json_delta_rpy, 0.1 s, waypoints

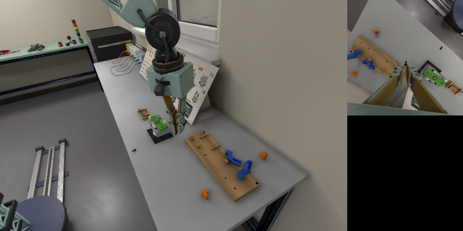R 906 -324 145, 7 3 -100, -50 86 -1, 9. Base. Camera 696 -780 557, 32 75 -58, 89 -45 -8

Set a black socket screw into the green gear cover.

{"arm": {"position": {"x": -8.4, "y": 14.9, "z": 5.6}, "rotation": {"roll": 6.9, "pitch": -9.7, "yaw": 6.1}, "grip": 0.00}, "base": {"forward": -0.2, "left": 0.2, "turn_left": 0.0}}
